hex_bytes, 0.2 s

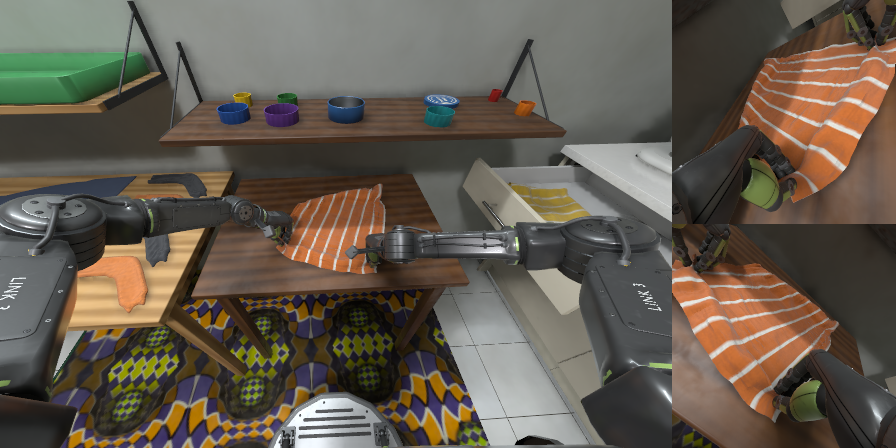R 109 567 403, 0 100 -1, -14 1 99, 0, tips 15 38 125, 22 52 126, 4 52 126, -13 47 122, -28 49 109. L -168 569 490, 1 100 -1, -66 0 -75, 3, tips 15 -30 123, 20 -46 124, 4 -49 124, -13 -47 122, -28 -49 109. Base. Head -2 45. Camera 1333, 0 71 71, 100 0 0

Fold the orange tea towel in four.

7FE8007F9800800800FFF8038157ED7FB7F17F5800800800800800800800800800800800800800800800FFF81C73A7A97F686C7CD80B8377E0800800800800800800800800800800800
